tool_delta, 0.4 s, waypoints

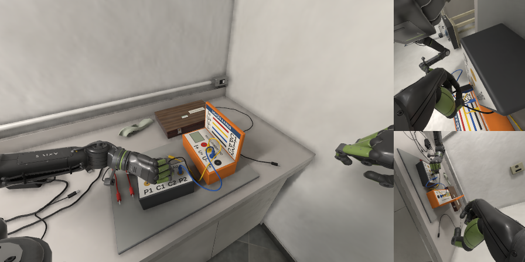R 306 248 192, 4 87 49, -79 -27 55, 14, tips 17 27 106, 17 68 108, 6 44 74, -10 40 66, -21 39 60. L -80 419 330, 76 35 54, -59 3 81, 0, tips 18 -41 105, 19 -50 107, 7 -45 63, -10 -43 56, -22 -42 51. Base. Camera 1439, 0 63 78, 100 0 0

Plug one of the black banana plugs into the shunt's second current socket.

R500500500500500500501t500500500i500500500m500500499r500500499l500500500 L500500497500500500501t503483490i504516488m500500500r500500500l501501501 B500500500
